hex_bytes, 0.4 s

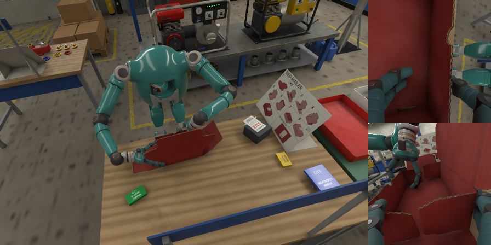R -211 947 650, 96 17 24, 21 18 -96, 126, tips 0 -78 144, 12 74 146, -12 74 147. L -70 970 788, -38 88 27, -24 -38 89, 58, tips 0 34 145, 12 -35 147, -12 -46 148. Base. Camera 1812, -6 73 68, 100 8 0

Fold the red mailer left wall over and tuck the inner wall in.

8008008008008008000B680081780A8008008008008008008119B83ED7A197E5EC8CE800814801800800800800950801800800800
